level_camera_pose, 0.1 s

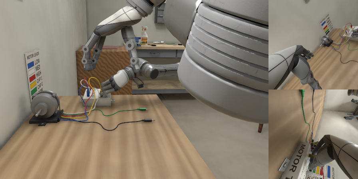R -148 302 927, -87 49 10, -14 -4 -99, 0, tips 18 40 122, 19 60 123, 7 48 68, -11 47 60. L -49 101 534, 0 100 0, 98 0 -20, 104, tips 9 10 133, 25 -112 135, 6 -113 135, -11 -113 131. Camera 1157, 1 29 96, 100 -2 0
R463575482413549510486496401000t500500500i500500500m500500500r500500500 L488525384500600500598500480104t500500500i500500500m500500500r500500500

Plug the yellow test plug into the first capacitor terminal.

Rt503529485i506474483 L488525383
